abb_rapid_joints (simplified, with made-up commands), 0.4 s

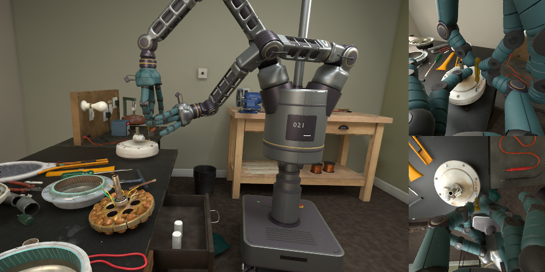R joints 20 37 -61 100 36 45 82, 308 -803 336, -1 0 -100, -100 -8 1, 10, tips 0 -20 230, 37 125 231, 0 18 234, -37 125 232. L joints -57 101 28 79 12 -64 47, 303 -794 295, 51 -83 -22, -86 -52 -1, 23, tips 0 27 232, 37 -158 211, 0 -24 235, -37 -164 207. Torso joints 156. Camera 1490 -345 496, -97 -13 -21, -14 99 4
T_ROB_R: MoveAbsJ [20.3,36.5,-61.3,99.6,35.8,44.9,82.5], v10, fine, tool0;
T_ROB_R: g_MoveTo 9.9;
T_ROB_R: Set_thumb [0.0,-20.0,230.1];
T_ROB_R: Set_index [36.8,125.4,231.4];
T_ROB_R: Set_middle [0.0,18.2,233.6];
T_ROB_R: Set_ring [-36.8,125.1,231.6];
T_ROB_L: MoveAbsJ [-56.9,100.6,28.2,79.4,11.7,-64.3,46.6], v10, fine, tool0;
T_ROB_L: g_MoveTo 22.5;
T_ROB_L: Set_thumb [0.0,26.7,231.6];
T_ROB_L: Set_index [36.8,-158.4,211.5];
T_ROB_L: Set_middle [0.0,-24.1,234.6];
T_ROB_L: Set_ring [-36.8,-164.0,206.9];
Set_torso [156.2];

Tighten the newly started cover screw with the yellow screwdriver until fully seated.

T_ROB_R: MoveAbsJ [20.0,36.6,-61.3,99.9,35.8,44.6,82.7], v10, fine, tool0;
T_ROB_R: g_MoveTo 0.0;
T_ROB_R: Set_thumb [0.0,-10.9,226.8];
T_ROB_R: Set_index [36.9,125.0,231.6];
T_ROB_R: Set_middle [0.0,2.6,227.6];
T_ROB_R: Set_ring [-36.9,124.7,231.7];
T_ROB_L: MoveAbsJ [-56.9,100.7,28.2,79.4,11.7,-64.2,46.6], v10, fine, tool0;
T_ROB_L: Set_thumb [0.0,26.9,231.5];
T_ROB_L: Set_index [36.9,-163.8,206.4];
T_ROB_L: Set_middle [0.0,-23.6,234.5];
T_ROB_L: Set_ring [-36.9,-163.8,207.6];
